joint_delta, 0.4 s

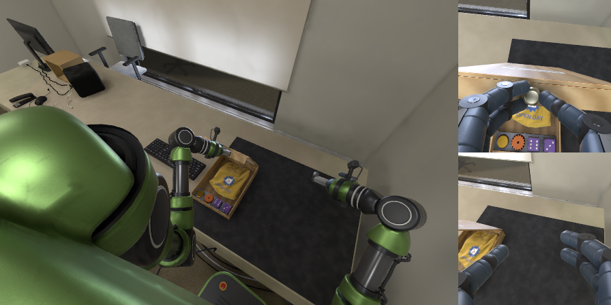R joints -8 8 126 52 -94 77, 562 -31 476, 69 33 -64, 43 -90 0, 62, tips 0 -40 145, 12 39 147, -12 39 147. L joints 38 1 118 57 -102 63, 519 384 369, 66 6 -75, 9 -100 0, 10, tips 0 13 144, 12 -14 145, -12 -15 146. Torso joints 778. Base. Head 35 52. Camera 91 45 1034, 51 36 -78, 58 -81 0

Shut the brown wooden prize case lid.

R500502498500500500501t500500500i500500500m500500500 L544420508518526396490t500491497i500509498m500510496 B500500500 E499500
